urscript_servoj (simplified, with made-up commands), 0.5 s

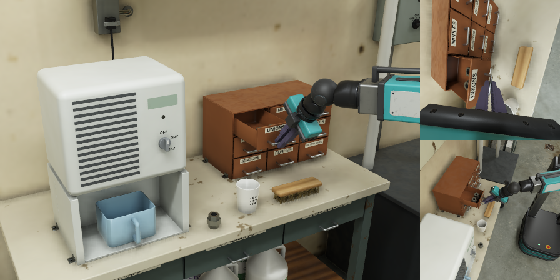R joints 63 84 29 -23 -50 127, 300 -656 189, 0 -63 -77, 0 77 -63, 8. Torso joints 635. Camera 1190 466 804, -46 -80 -40, -87 49 1
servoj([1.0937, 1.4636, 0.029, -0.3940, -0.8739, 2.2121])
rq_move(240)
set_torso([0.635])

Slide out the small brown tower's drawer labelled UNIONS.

servoj([1.0829, 1.4656, 0.017, -0.3750, -0.8977, 2.2121])
rq_move(216)
